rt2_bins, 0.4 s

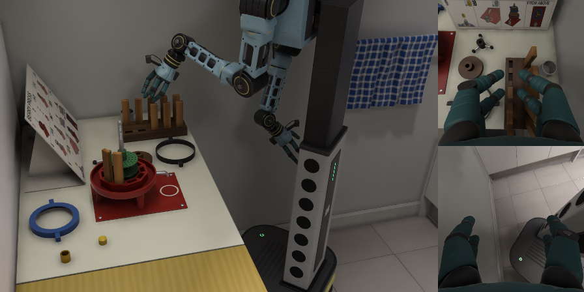R 44 -189 699, -51 -47 -72, -56 82 -13, 112, tips 19 -66 131, 19 66 131, -19 66 131, -19 -66 131. L 490 209 997, 40 41 -82, 71 -70 0, 22, tips 19 19 131, 19 -19 131, -19 -19 131, -19 19 131. Base. Camera -548 1636 1857, 40 -76 -52, -88 -48 3

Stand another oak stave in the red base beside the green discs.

0 128 128 128 128 128 128 0 128 128 128 128 128 128 128 128 128 128 128 128 128 128 112 128 128 128 206 128 128 128 128 128 128 128 128 128 128 128 128 128 128 128
